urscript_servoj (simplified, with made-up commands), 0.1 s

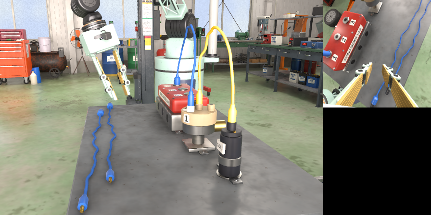R joints 42 41 109 28 41 99, 611 -385 106, 11 31 -94, 29 -92 -27, 41. Torso joints 146. Camera 1737 -433 331, -95 18 -25, 19 98 -1
servoj([0.7323, 0.7209, 1.9048, 0.4825, 0.7136, 1.7326])
rq_move(196)
set_torso([0.146])

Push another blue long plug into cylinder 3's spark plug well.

servoj([0.7099, 0.6945, 1.9563, 0.2603, 0.6376, 2.0239])
